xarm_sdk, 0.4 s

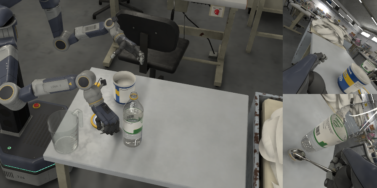R 598 -440 83, -8 -28 -96, 98 -20 -3, 0, tips 17 34 107, 19 53 107, 7 45 63, -10 43 56, -22 42 51. L 554 40 100, 8 -95 -31, -100 -9 0, 96, tips 15 25 115, 21 -119 116, 4 -119 117, -13 -120 113, -28 -115 94. Camera 918 -1403 1209, -14 73 -67, 97 23 4
right.set_servo_cartesian([598.2, -440.4, 82.8, -178.4, 16.8, 78.7])
right.set_gripper_position(0)
right.move_thumb(17.2, 34.3, 107.0)
right.move_index(19.0, 53.3, 107.4)
right.move_middle(6.8, 44.6, 63.0)
right.move_ring(-10.5, 42.6, 56.0)
right.move_little(-22.0, 41.9, 50.9)
left.set_servo_cartesian([553.7, 39.7, 100.1, 179.6, -72.0, -84.7])
left.set_gripper_position(850)
left.move_thumb(15.3, 25.5, 115.5)
left.move_index(20.8, -118.8, 115.9)
left.move_middle(4.2, -119.1, 117.4)
left.move_ring(-12.8, -119.9, 113.3)
left.move_little(-27.9, -114.7, 94.5)

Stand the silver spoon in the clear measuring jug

right.set_servo_cartesian([588.1, -444.4, 109.0, -178.4, 31.5, 78.8])
right.set_gripper_position(4)
right.move_thumb(18.5, 44.1, 101.0)
right.move_index(20.2, 48.4, 104.5)
right.move_ring(-10.7, 42.8, 55.9)
right.move_little(-21.6, 41.9, 50.8)
left.set_servo_cartesian([553.7, 39.5, 100.1, 179.6, -72.0, -84.7])
left.move_index(20.8, -118.6, 115.9)
left.move_ring(-12.7, -120.1, 113.3)
left.move_little(-28.2, -116.5, 93.7)
